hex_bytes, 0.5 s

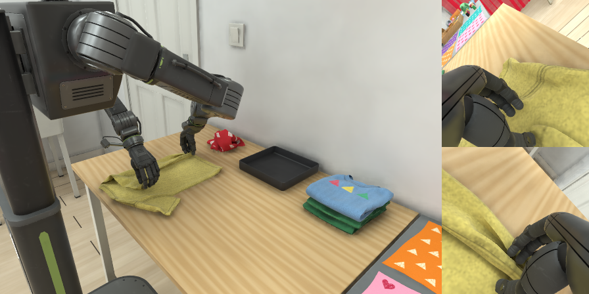R -123 520 1089, 11 99 -11, -67 16 73, 28, tips 12 19 104, 18 60 105, 3 59 105, -11 60 102, -23 62 92. L -248 516 854, 6 100 -6, -64 9 76, 28, tips 12 -19 105, 17 -60 105, 4 -60 105, -11 -60 102, -24 -61 92. Base. Camera 1311, 0 42 91, 100 1 0

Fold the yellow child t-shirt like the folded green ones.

7FE716735877805803A8E8008008008008008008008008008008008008008008007EB6EA7468597FD802A73800800800800800800800800800800800800800800800800800800
